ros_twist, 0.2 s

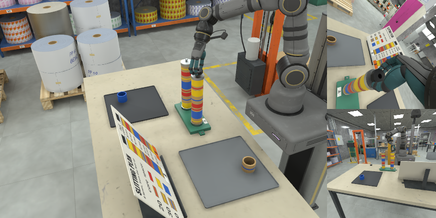R 361 -188 1073, 0 0 -100, 81 59 0, 34, tips 12 16 104, 18 62 105, 3 62 105. Base. Camera 824 749 1646, -25 -77 -59, -94 35 -5

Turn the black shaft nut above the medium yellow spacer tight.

twist: {linear: {x: 0.002, y: 0.000, z: -0.004}, angular: {x: 0.02, y: 0.01, z: -2.14}}
gripper: {position: 0.019}
thumb: {thumb_x: 0.003, thumb_y: 0.021, thumb_z: -0.005}
index: {index_x: 0.000, index_y: -0.019, index_z: -0.003}
middle: {middle_x: 0.000, middle_y: -0.007, middle_z: -0.001}
cmd_vel: {linear: {x: 0.000, y: 0.000}, angular: {z: 0.00}}
